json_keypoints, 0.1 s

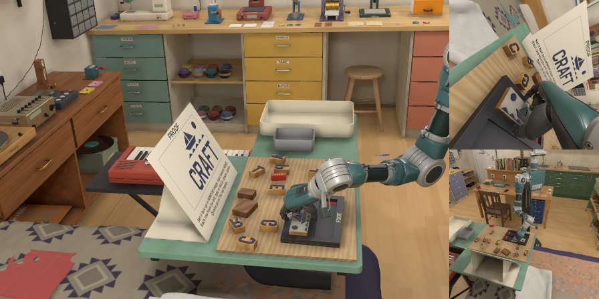R 438 -383 900, -30 -26 -91, 67 -74 -1, 38, tips 15 11 124, 15 84 125, 6 43 74, -10 40 64, -22 39 57. Base. Camera 1283 646 1762, -46 -78 -43, -84 53 -6
{"arm": {"points": [474.5, -350.8, 1010.3, 418.4, -361.0, 900.7, 457.4, -404.1, 900.2], "thumb": [14.6, 10.8, 124.5], "index": [15.3, 84.4, 125.1], "middle": [6.3, 43.4, 73.9], "ring": [-9.9, 40.0, 63.9], "little": [-21.6, 39.0, 57.4]}, "base": [0.0, 0.0, 0.000]}

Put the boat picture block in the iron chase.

{"arm": {"points": [474.8, -350.7, 1013.1, 417.2, -359.2, 903.7, 459.0, -405.3, 902.9], "thumb": [14.6, 7.8, 124.5], "index": [15.3, 87.4, 126.0], "middle": [6.4, 43.4, 74.0], "ring": [-9.9, 40.0, 66.0], "little": [-21.6, 39.0, 59.0]}, "base": [-0.1, 0.0, 0.000]}
